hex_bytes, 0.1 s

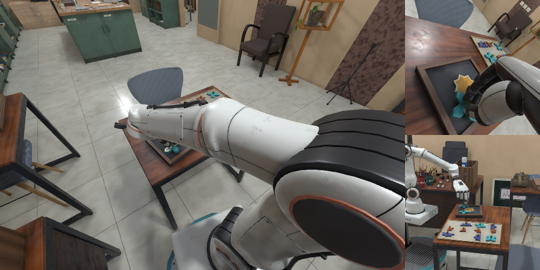R -141 541 461, 1 100 2, 23 -3 97, 3, tips 21 54 177, 34 78 179, 9 80 178, -14 58 89, -30 57 81. Base. Camera 612, 0 73 69, 100 0 0

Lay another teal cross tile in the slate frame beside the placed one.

7FC80280D7FF7FC83AFFC800800800800800800800800800800800800800800800800800800
